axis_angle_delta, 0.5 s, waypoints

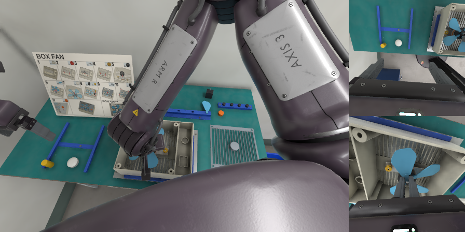R 339 4 106, 25 -3 -97, 12 99 0, 9. L 400 287 298, 0 -1 -100, -42 -91 0, 110. Base. Camera 121 -20 650, 51 -17 -85, -32 -95 0

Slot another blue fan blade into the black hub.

right position: 0.1 0.0 -1.3; rotation: -0.17 -0.81 -0.56 0.1; gripper: 0.0
left position: 0.0 0.0 0.0
base: 0.0 0.0 0.0
